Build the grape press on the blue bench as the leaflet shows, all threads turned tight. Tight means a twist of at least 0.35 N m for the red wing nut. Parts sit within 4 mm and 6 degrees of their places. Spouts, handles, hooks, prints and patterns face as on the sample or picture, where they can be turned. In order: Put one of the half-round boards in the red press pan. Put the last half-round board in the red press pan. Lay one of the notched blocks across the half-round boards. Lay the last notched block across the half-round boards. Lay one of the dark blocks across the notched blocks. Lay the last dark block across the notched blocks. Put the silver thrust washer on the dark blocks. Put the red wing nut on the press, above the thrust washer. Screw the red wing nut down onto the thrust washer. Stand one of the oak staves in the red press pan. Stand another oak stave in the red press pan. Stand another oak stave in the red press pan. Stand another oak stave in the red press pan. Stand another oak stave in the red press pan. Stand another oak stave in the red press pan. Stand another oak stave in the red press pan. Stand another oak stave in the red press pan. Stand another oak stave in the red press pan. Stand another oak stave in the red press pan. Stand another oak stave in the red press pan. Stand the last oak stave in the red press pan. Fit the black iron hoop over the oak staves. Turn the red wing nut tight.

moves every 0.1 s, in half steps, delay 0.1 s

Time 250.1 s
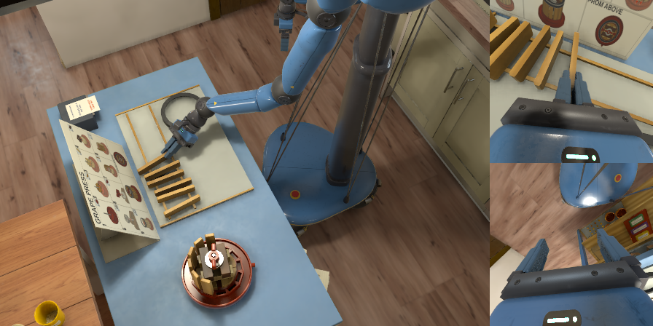C559 R535863607500600500492500400094e614793601 L422883488434557452441499581010e528809502

L501426490503498503500
L503404469514490509500
L507396445525482513500
L509408421537476518500
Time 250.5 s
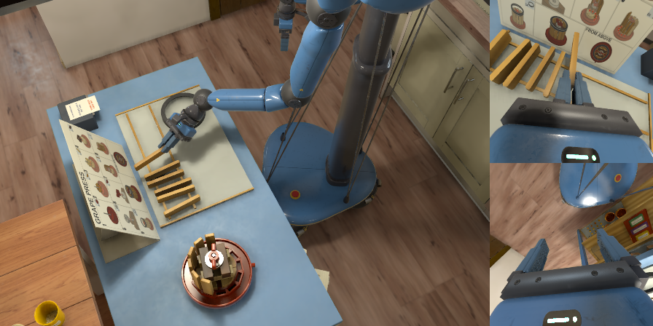C559 R535863607500600500492500400094e614793601 L422865484434558453437491577010e536811500

L510426401543470520500
L512442390544466522500
L514454387544466522500
L517464384546466520500
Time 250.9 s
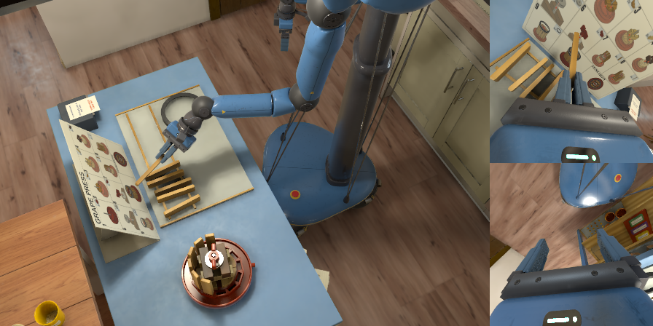C559 R535863607500600500492500400094e614793601 L424850462435563458426458553010e542811497

L519472380544464519500
L521478379544464519500
L521482379544464516500
L522484377544464516500
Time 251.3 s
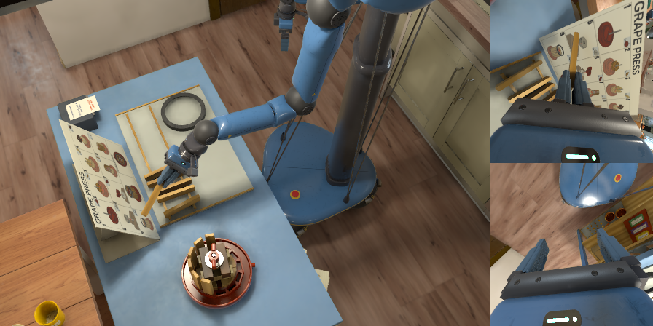C559 R535863607500600500492500400094e614793601 L429844435435567464425435514010e539811493

L525488377545462515500
L528490380544462513500
L529492381544462513500
L531494380545460512500
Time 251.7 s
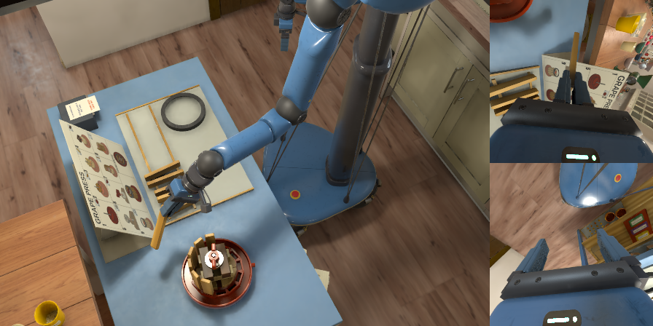C559 R535863607500600500492500400094e614793601 L434842409437572470435430470010e531808482

L532496381543460510500
L535498383543458510500
L540500384546456510500
L544500388548454509500
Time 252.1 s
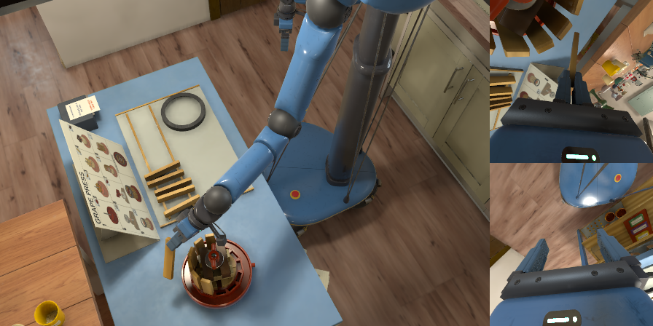C559 R535863607500600500492500400094e614793601 L441842382439576476456443430010e524801464

L550502393548452509500
L560506401549450507500
L569508414550448506500
L581510440547450503500
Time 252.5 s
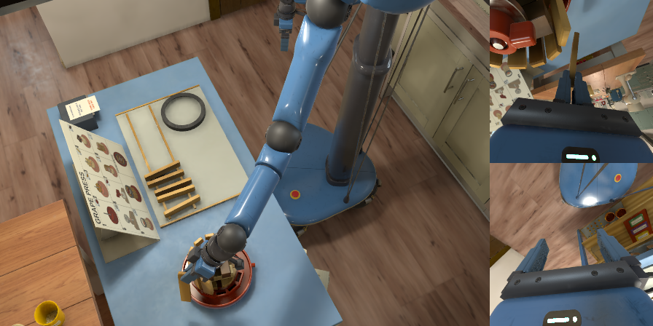C559 R535863607500600500492500400094e614793601 L453843359441579484491473404010e522788443

L590514471540454502500
L579512499527470502500
L560508516513486500500
L539506519
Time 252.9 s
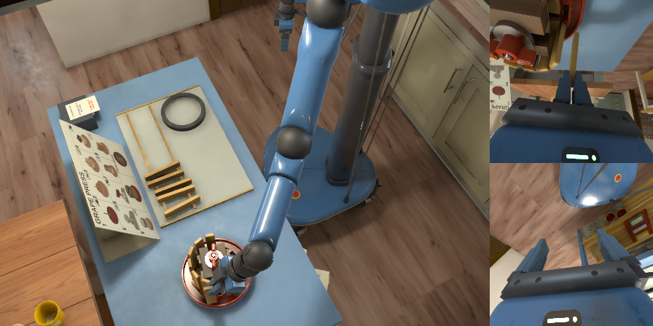C559 R535863607500600500492500400094e614793601 L471845354444582489519499402010e528783435

L524504518
L515502510500500500500
L509502505
hold
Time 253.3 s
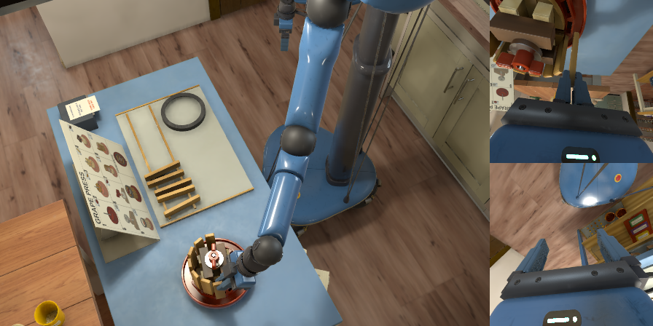C559 R535863607500600500492500400094e614793601 L476846357444582488520500402010e532789440

hold
L500498500
hold
hold
L499504504
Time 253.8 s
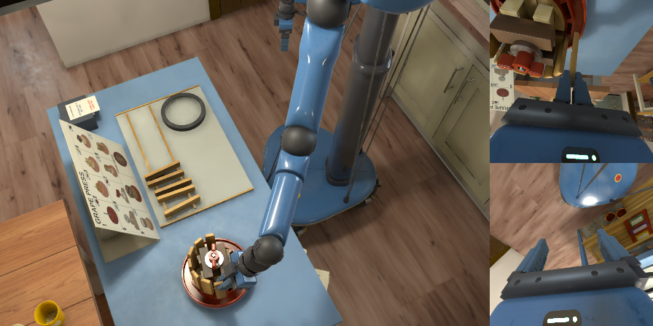C559 R535863607500600500492500400094e614793601 L476846357444582488520500402010e532789440

L498508509
L496512517
L495514525
L496522520
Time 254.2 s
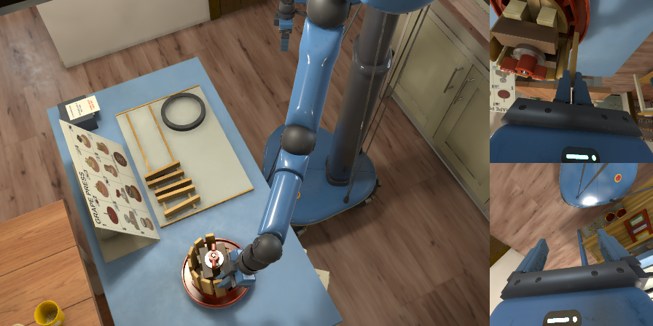C559 R535863607500600500492500400094e614793601 L475848360444582488520500402010e532791442

L498526509
L499530504502500501500
L500528500
L501522498
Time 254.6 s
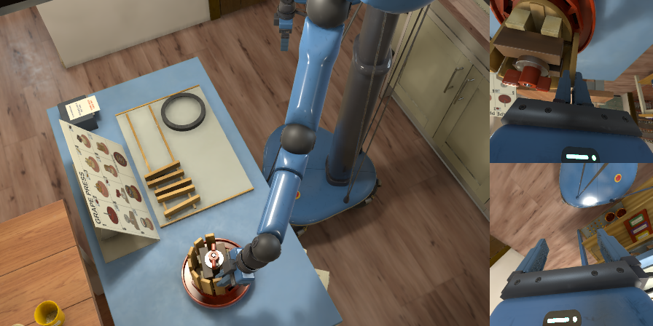C559 R535863607500600500492500400094e614793601 L475854362444582489520500402010e532792444

L500514500
hold
L500500500
hold
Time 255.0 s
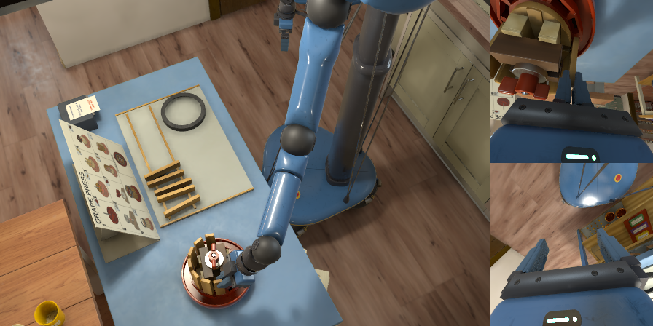C559 R535863607500600500492500400094e614793601 L475857362444582489520500402010e532791443

hold
L500500500500500500510
L500500500500500500507
hold
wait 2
